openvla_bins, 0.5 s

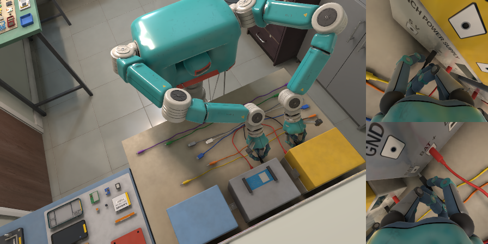R 320 148 987, 29 83 48, -21 -43 88, 0, tips 0 24 80, 9 0 121, 0 -5 96, -9 0 118. L 479 91 999, 34 82 46, 26 38 -89, 0, tips 0 -24 79, 13 0 123, 0 5 96, -14 0 123. Base. Camera 1021, -13 -44 -89

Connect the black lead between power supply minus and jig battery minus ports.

127 126 130 128 128 128 0 128 128 128 128 128 128 128 128 128 128 128 128 128 128 128 128 128 128 0 128 128 128 128 128 128 128 128 128 128 128 128 128 128 128
